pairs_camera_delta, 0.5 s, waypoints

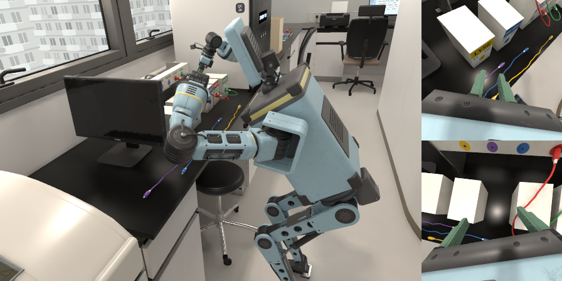R -73 -338 1611, -42 82 39, -1 -44 90, 107. L -74 -139 1322, -13 40 91, 96 -19 22, 27. Base. Camera 1504, -6 -89 -45

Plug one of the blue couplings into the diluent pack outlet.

R: position x=-109 y=+89 z=-47 rotation rx=+0.0 ry=+22.4 rz=+2.2 grip=+3 | L: position x=+105 y=-20 z=+164 rotation rx=+1.9 ry=+22.8 rz=+12.0 | base forward=+0 left=+0 turn_left=+0.0
